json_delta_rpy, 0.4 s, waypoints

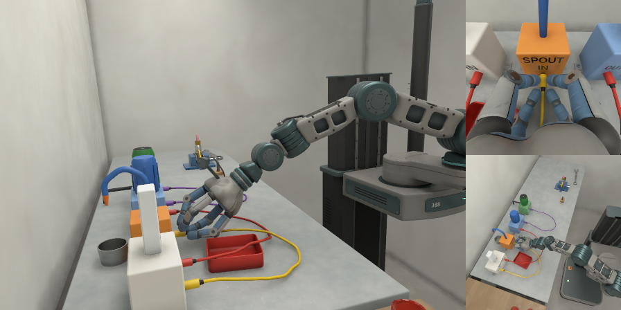R 45 -675 51, -7 -80 -59, -67 47 -57, 23, tips 0 -21 157, 21 0 158, 0 21 158, -20 0 157. Base. Camera 810 -819 391, -92 33 -21, 34 94 -6

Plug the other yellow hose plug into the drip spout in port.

{"arm": {"position": {"x": 1.0, "y": -0.8, "z": -0.7}, "rotation": {"roll": 0.0, "pitch": 0.1, "yaw": 0.0}, "grip": 0.06, "thumb": {"thumb_x": 0.0, "thumb_y": 7.4, "thumb_z": 0.1}, "index": {"index_x": -7.1, "index_y": 0.0, "index_z": 0.1}, "middle": {"middle_x": 0.0, "middle_y": -5.9, "middle_z": 0.0}, "ring": {"ring_x": 6.8, "ring_y": 0.0, "ring_z": 0.2}}}
